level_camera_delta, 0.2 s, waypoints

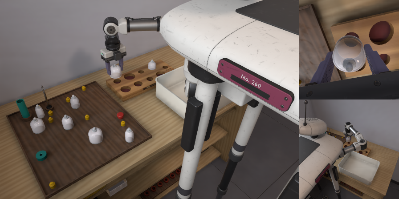R -161 660 1007, 0 100 1, 80 0 61, 57. Base. Camera 1528, 1 64 77, 100 -1 0

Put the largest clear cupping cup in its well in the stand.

R538500530499500500489 B500500500
